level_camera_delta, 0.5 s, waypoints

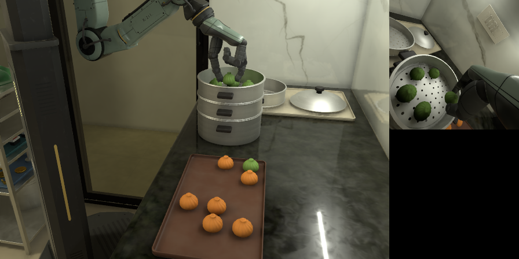R 96 313 992, 1 98 -22, 100 -2 -6, 16, tips 20 32 149, 20 82 150, 8 53 78, -13 51 69. Base. Camera 1336, 0 44 90, 100 0 0

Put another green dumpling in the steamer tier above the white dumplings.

R499548499500500499485t501506498i501494499m500500500r500500500 B500500500
